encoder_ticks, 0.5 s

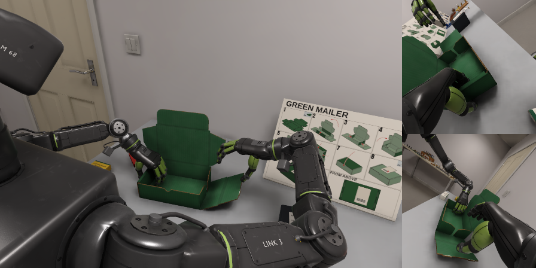R joints 60 37 -50 64 125 -80 -74, 532 -146 970, -7 49 -87, 2 87 49, 77, tips 15 1 124, 21 90 125, 4 95 125, -13 94 121, -28 96 107. L joints 55 41 -63 83 93 -62 -50, 501 147 837, 0 -2 -100, -19 98 -2, 37, tips 15 -21 124, 21 -71 126, 4 -74 125, -12 -74 122, -28 -75 109. Torso joints 425. Base. Camera -121 -380 1488, 77 40 -50, 45 -89 -1
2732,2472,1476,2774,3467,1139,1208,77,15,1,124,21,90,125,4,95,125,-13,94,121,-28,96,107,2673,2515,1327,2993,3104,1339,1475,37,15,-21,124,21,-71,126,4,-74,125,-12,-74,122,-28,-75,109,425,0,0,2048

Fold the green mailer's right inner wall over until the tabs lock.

2716,2474,1494,2734,3477,1122,1157,44,15,16,124,21,74,125,4,76,125,-13,78,121,-28,79,109,2669,2508,1315,2983,3088,1341,1478,44,15,-21,124,20,-83,126,5,-77,127,-12,-74,122,-28,-75,109,424,0,0,2048
